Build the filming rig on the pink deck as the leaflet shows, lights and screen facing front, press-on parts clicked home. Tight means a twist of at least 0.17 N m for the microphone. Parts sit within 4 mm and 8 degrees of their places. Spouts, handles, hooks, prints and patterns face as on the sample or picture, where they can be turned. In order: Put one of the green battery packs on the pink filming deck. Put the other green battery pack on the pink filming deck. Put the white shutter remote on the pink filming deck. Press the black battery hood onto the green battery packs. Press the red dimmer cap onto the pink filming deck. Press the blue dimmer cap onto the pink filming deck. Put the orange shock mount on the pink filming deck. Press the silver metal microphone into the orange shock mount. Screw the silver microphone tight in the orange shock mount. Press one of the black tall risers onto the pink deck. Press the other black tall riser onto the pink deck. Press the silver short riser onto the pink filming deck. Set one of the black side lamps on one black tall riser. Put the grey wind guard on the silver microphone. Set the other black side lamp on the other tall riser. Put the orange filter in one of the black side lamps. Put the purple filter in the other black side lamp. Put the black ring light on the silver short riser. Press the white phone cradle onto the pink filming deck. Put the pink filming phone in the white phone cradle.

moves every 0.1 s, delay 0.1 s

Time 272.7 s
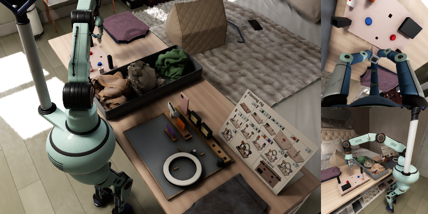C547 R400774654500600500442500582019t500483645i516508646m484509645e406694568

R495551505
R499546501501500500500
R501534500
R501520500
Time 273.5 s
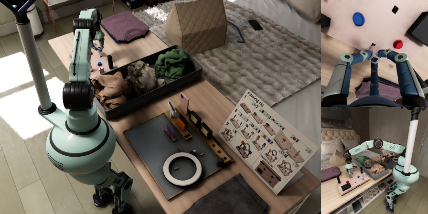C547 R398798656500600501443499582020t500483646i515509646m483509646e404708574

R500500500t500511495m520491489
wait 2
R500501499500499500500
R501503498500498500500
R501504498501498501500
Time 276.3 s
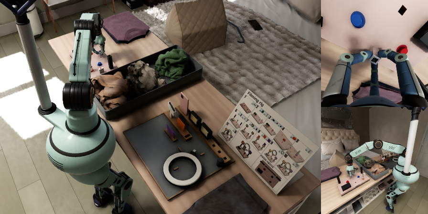C547 R398806655499600502439497580019t500484645i515509645m484509645e404710574

Rt500528481i459481462m541479461
R500511500t500532477i460476462m540477464
R500505500
R500500500
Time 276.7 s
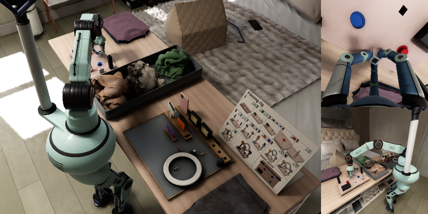C547 R398806655499600503439497580017t500485644i514509645m484508644e404710574

R500499501
hold
R500499500t500529480i463479467m537480468
Rt500528481i463479468m537480469
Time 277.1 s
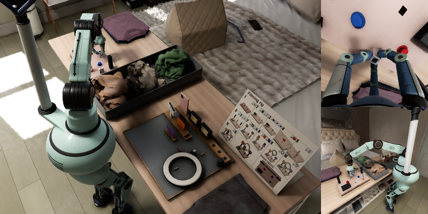C547 R398806655499600502439498580017t500485644i515508645m484508645e404710574

Ri463479467m537480468
Rt500524486i469482476m532483477
Rt500509496i488493494m512494494
Rt500499500i501500500m499500500
Rt500497500i502501500m498502500
Rt500496500i503502500m496503500
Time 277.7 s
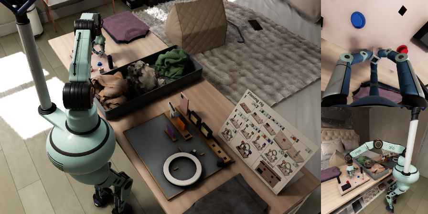C547 R398806655499600502439498580021t500483645i516509646m482508645e404710574

Rt500487500i511506500m490507500
Rt500487501i513508501m489508501
Ri509505501m494505501
Rt500496501i503502501m498502501
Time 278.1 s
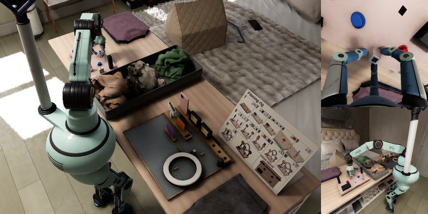C547 R398806655499600502439498580045t500470646i526515646m473515646e404710574

hold
R500499500
R500490500
R501478500
R503465497
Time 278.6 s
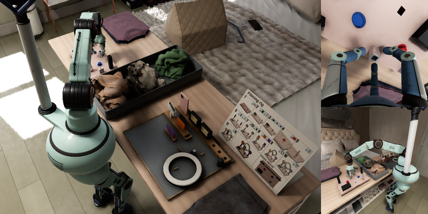C547 R398801655499600502439498580048t500468646i528516647m472516646e404707573

R508456493500502500500
R516456485500505500500
R525461476500507500500
R533472469499509500500
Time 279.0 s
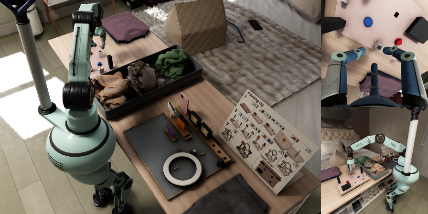C547 R403785651499600503443497582048t500468646i528516647m472516646e407695569

R537481465499511500500
R539487464499511500500
R539488463499511500500
R539489463499511500500
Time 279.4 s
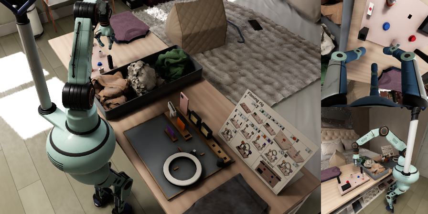C547 R419777635499600503457497590048t500468646i528516647m472516646e415678558

R539489464499511500500
R539489464499511500500
R539489463499511499500
R539489463499512499500
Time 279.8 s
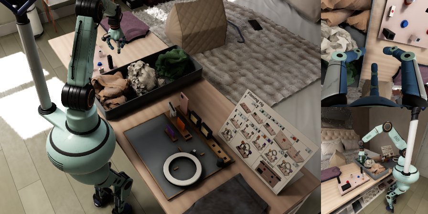C547 R436772619499600503472497596048t500468646i528516647m472516646e422667546

R538489464500512500500
R539489464500511500500
R539490463499511500500
R538492463499511500500
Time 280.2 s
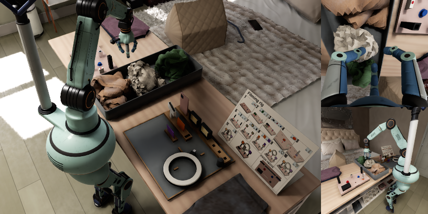C547 R453768603499600503490497599048t500468646i528516647m472516646e428659534

R538493463499511499500
R538494463499511499500
R539496462499511500500
R538497462499511500500
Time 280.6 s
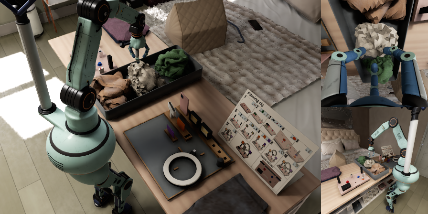C547 R470765587500600503506497600048t500468646i528516647m472516646e432654524

R538498462499511500500
R538500462499511499500
R538501461499512499500
R538502461500512500500
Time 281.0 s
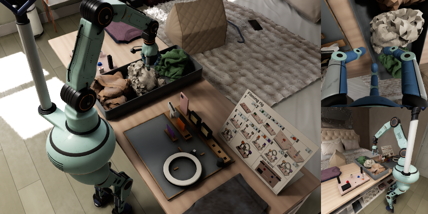C547 R486764570500600502523498597048t500468646i528516647m472516646e436653517

R538503461500511500500
R538505461499511500500
R537506461499511499500
R537507461499511499500
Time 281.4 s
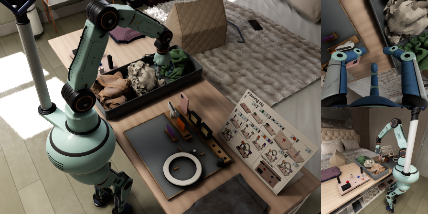C547 R503766552500600502540498592048t500468646i528516647m472516646e443653513

R537508461499511500500
R536510461499511500500
R536510461499511499500
R536509461499511499500
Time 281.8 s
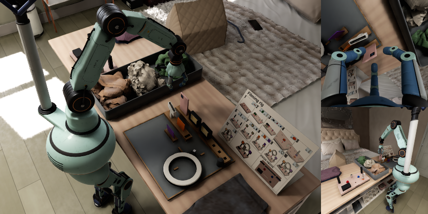C547 R519770535500600502554499584048t500468646i528516647m472516646e452657509

R536510461500511500500
R536510461500511500500
R537510461499512499500
R536510461499511499500
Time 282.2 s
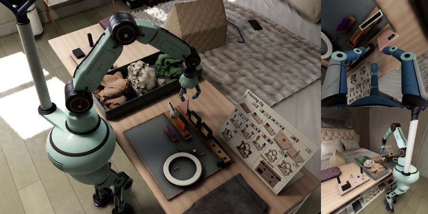C547 R535774518500600502568499574048t500468646i528516647m472516646e463662503

R535510461499511499500
R536511461500511500500
R535513462500511500500
R532521466499510499500
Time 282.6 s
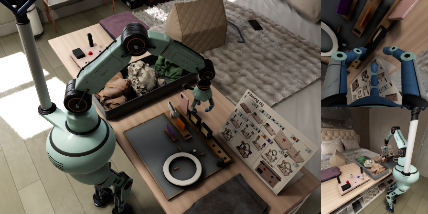C547 R550778501500600501579499561048t500468646i528516647m472516646e474671497

R525529473499508499500
R515530484
R506524494500502499500
R501514499
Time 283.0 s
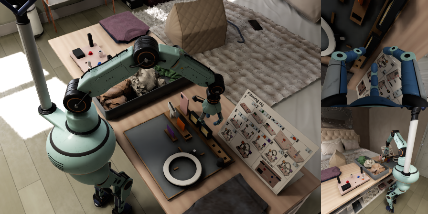C547 R559790491500600501585500553048t500468646i527516647m472516646e484682491

hold
hold
hold
hold
R500506499
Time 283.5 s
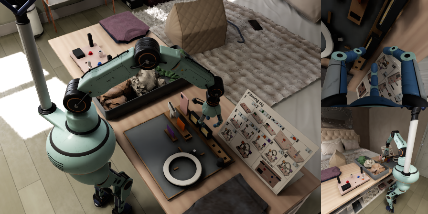C547 R559792491501600501585499553048t500468646i528516647m472516646e485684491

R500512499
R500517499
R500519499499499500500
R500518500
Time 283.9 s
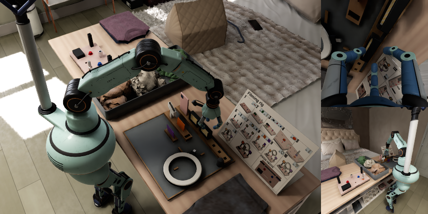C547 R559796491501600501585499553048t500468646i527516647m472516646e487686491

R500515500500500500500
R500509500
hold
hold
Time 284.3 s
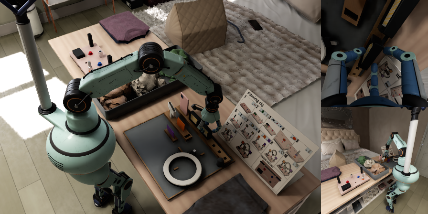C547 R559803490500600500585500553048t500468646i527516647m472516646e489689491

Rt500505500i495497500m504498500
hold
Rm504498500
Rt500505500i495497500m504498500
Ri495497500m504498500
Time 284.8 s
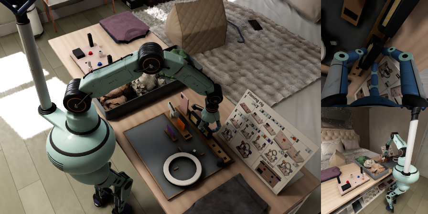C547 R559803490500600500585499553039t500473646i523513647m476514646e489689491

Rt500505500i495497500m504498500
Rt500505500i495497500m504498500
Rt500502500i495497500m504498500
Rt500499500i500500499m504497500
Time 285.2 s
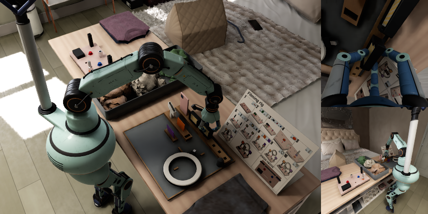C547 R559803490500600500585499553029t500477647i519511647m480512647e489689491

Rm504497500
Ri501500499m504497500
Rm505497500
Rt500505499i496497499m504497498
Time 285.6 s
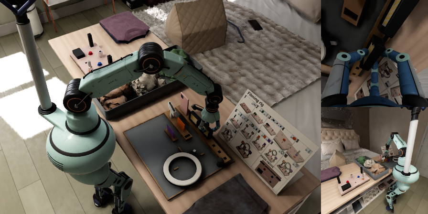C547 R559803490500600500585499553027t500476647i518511646m483510647e489689491

Rt500511496i489493495m511493494
Rt500517493i482489490m516490489
Rt500517492i483489490m517488489
Rt500518492i486490491m515488490
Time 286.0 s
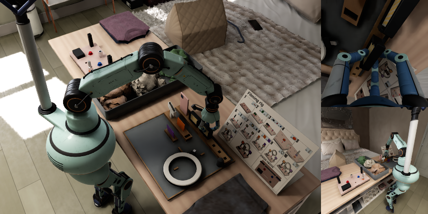C547 R559803490500600500585500553018t500477647i512509644m489509645e489689491

Ri491490494m510489493
R500498500i493490494
R500489500m508489493
R500478501i490490492m511489491
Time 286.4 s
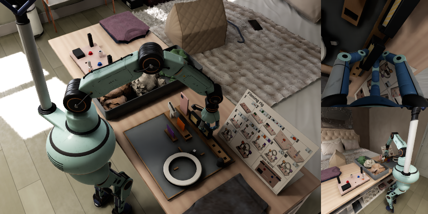C547 R559803490500600500585500553013t500477647i508508643m493508643e489689491

R498464503
R494455507
R485454515
R476459524i491491494m510490493
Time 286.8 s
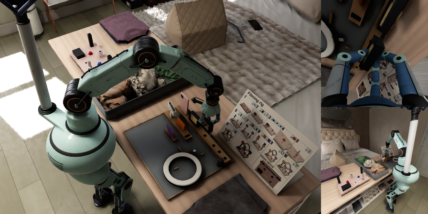C547 R558789492501600500585499553013t500477647i507508642m494508643e483681492

R470470531
R466479535
R463485537500499501500
R462487538
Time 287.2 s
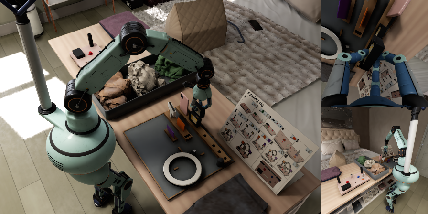C547 R546775504501600500585499553013t500478647i507508642m494508643e471668498

R462487538
R463487538
R462487538
R462488538
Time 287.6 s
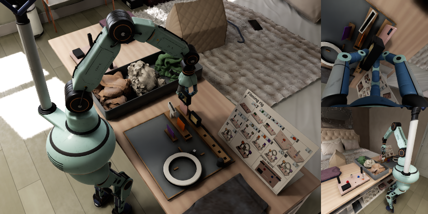C547 R529769521501600500584499554013t500478647i507508642m494508643e458659504

R462488538500499501500
R462488538m509489492
R461489538
R461490538
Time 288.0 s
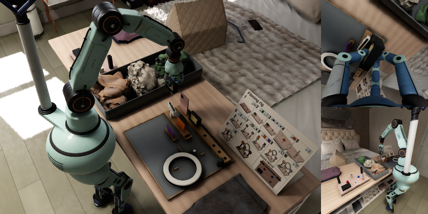C547 R513764537501600500584499555013t500478647i507508642m494508643e447654507

R462491538
R462491539501499501500
R462491538
R461492538
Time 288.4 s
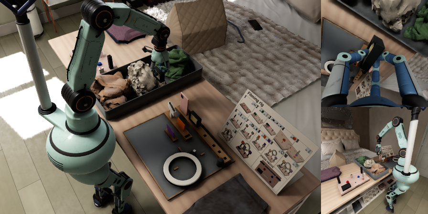C547 R496760554501600500583500555012t500478647i506508642m494508642e437651510

R461493538
R461494539
R461495538
R461495538
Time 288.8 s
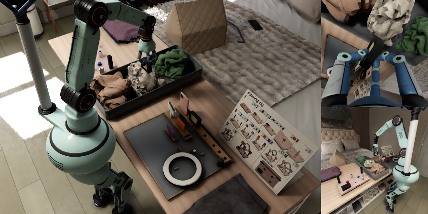C547 R479757571501600500583499555012t500478647i506508642m494508642e431650514

R461496538500499501500
R461497538
R461498538
R460497537
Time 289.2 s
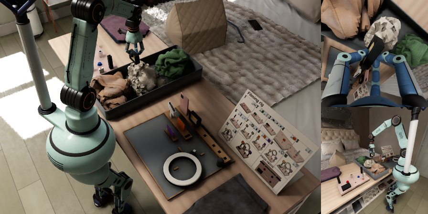C547 R462755588500600500583500556012t500478647i506508642m494508642e427651520

R460498537501499501500
R460498538
R460498538
R461499538
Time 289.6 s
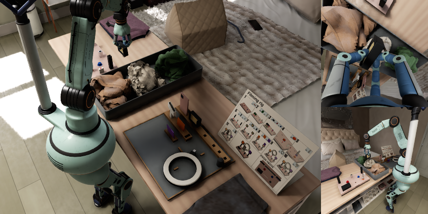C547 R444754604500600500582500557012t500478647i506508642m494508642e423655528

R461502537
R462508536
R468521530501499500500
R477533522
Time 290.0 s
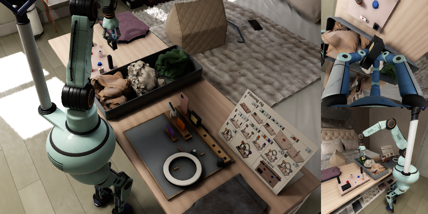C547 R427755620500600500582500557012t500478647i506508642m494508642e418661540

R487533512
R495525504
R499514500
hold
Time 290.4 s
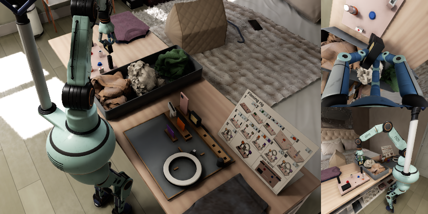C547 R421768627500600500582500557012t500478647i506508642m494508642e416668548

hold
hold
hold
R500501500500500501500
R500502499499500503500
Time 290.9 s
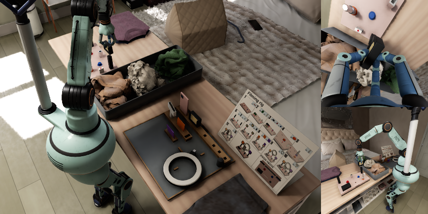C547 R421769627500600501582500557012t500478647i506508642m494508642e416668548

R500503499499500504500
R501503500499500503500
R501503500499499502500
R500504500
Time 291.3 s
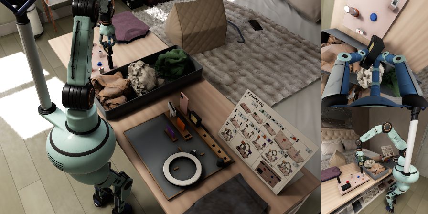C547 R421770626495600500582504557012t500478647i506508642m494508642e417669549

R499505500
R500506500
R500506500
R500506500
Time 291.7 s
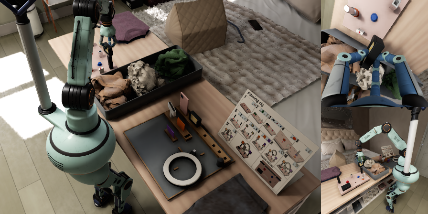C547 R421772626495600499581505558012t500478647i506508642m494508642e417670550

R500505500
R500505500
R500505499
R500505499
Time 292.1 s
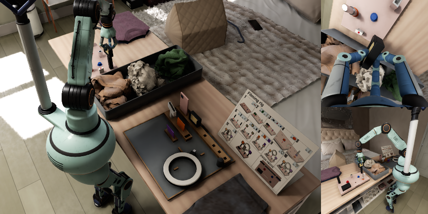C547 R421775626495600499581505558012t500478647i506508642m494508642e418671551

R500500500
hold
hold
hold
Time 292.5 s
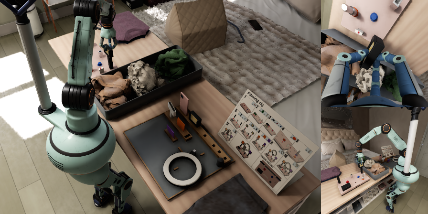C547 R421775626494600499581505558012t500478647i506508642m495508642e418671551

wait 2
Rt500514494i493492495m508492495
Rt500505498i497497498m503497498
Rt500499500i501500500m499500500
Rt500497500i503501500m497501500
Rt500495500i504502500m496502500
Rt500492499i512505502m487505502
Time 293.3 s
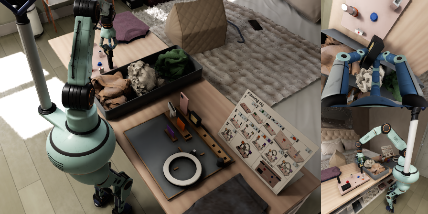C547 R421775626494600499581505558017t500475647i508509642m493509643e418671551

Ri514505503m485505503
Rt500499500i513504503m487504503
R500499500i508502502m492502502
R500490500
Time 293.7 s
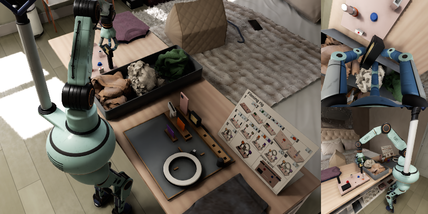C547 R421775626495600499581505558039t500469646i521514645m479514645e418671551

R501480499i502500501m497500501
R508471492t500501500
R517468484i501500501
R528478474500501500500
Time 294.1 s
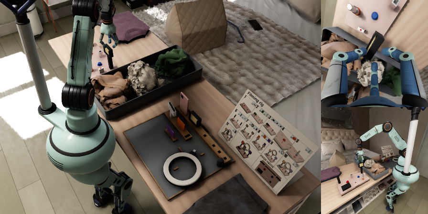C547 R423766624495600499581505558041t500471647i524514646m475514647e418668548

R537493466
R541502463
R541504463
R541504463
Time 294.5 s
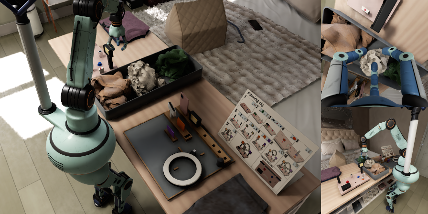C547 R439763609494600500582505557041t500471647i525514647m475514647e423660537

R541503462500501499500
R541503462
R541503462
R540503463499500499500
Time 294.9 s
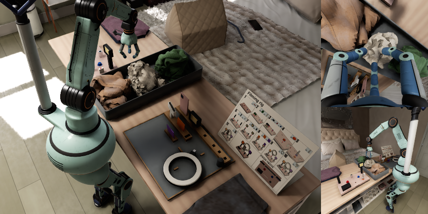C547 R457764593495600500582504557041t500471647i525514647m475514647e429655528

R540503462
R541504462499501499500
R541504462
R540504462
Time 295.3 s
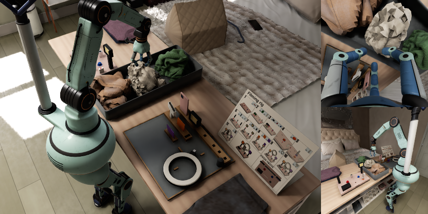C547 R474766576495600500583504556041t500471647i525514647m475514647e434653521

R539505461500500499500
R538506460
R538506460
R538507459499501499500
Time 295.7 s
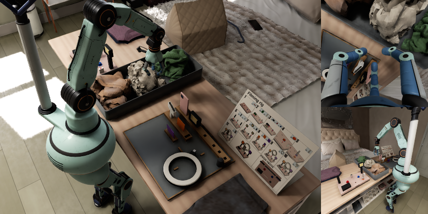C547 R491768559496600500583504556041t500471647i525514647m475514647e440653515

R537507459
R536507458
R535508457500500498500
R535509457
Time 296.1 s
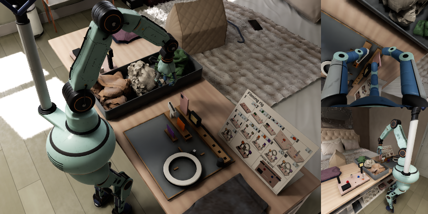C547 R507771541496600500583503555041t500471647i525514647m475514647e447655511

R534509458500501499500
R533510456
R532511456
R531511456499500499500
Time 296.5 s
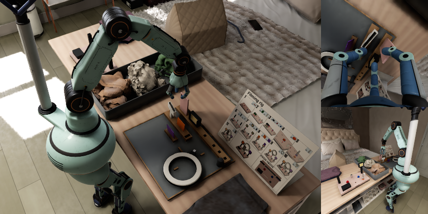C547 R523776519497600501584502555041t500471647i525514647m475514647e459660503

R531512455
R530512455
R530512454500501498500
R530512454
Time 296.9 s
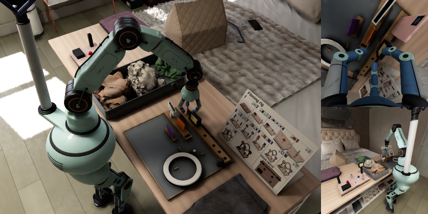C547 R535780502497600500584502554041t500471647i525514647m475514647e467664498

R529513454
R529513455
R529513454
R529512455500501499500
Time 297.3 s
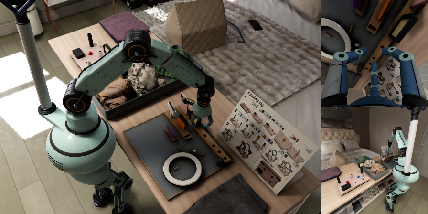C547 R548786482498600501584501554041t500471647i525514647m475514647e477672489

R529512454
R529513454
R529513455
R528515456500500498500
